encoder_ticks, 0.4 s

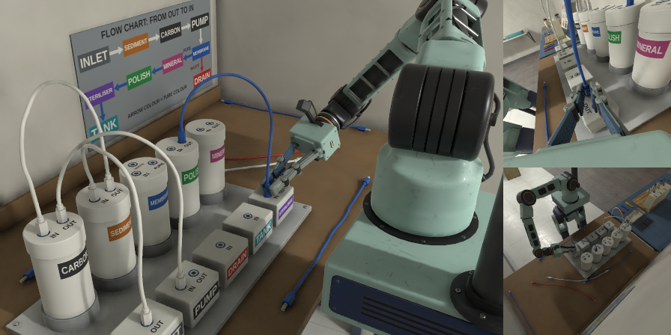R joints 83 76 34 82 10 77 -139, 366 -226 82, 23 88 -41, 97 -26 -1, 14. Torso joints 434. Base. Camera -51 606 626, 43 -77 -48, -87 -50 1
2993,2918,2437,2983,2159,2921,471,14,434,0,0,2048

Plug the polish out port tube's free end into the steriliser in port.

2993,2918,2437,2983,2159,2921,471,26,435,0,0,2048
